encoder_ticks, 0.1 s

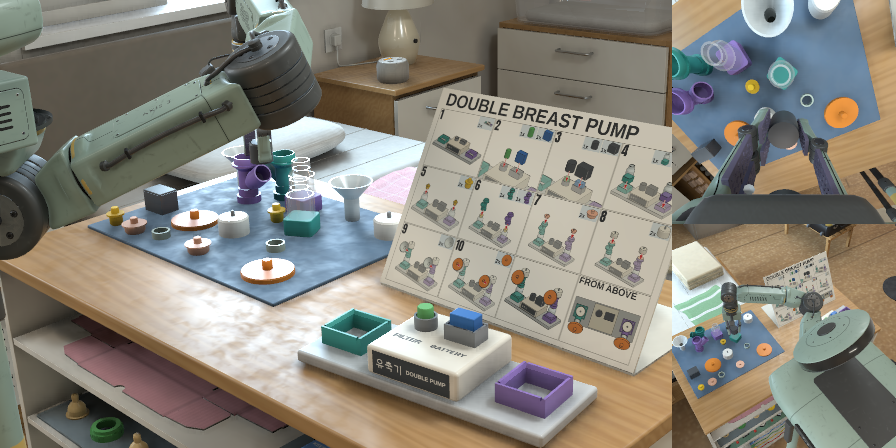R joints 47 111 -77 102 113 -96 87, 692 74 163, 1 1 -100, -47 -88 -2, 34. Torso joints 618. Base. Camera -326 -1173 634, 64 68 -35, 71 -70 -5
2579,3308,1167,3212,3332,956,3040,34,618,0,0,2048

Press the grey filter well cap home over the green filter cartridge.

2676,3299,1189,3259,3340,947,3016,24,618,0,0,2048
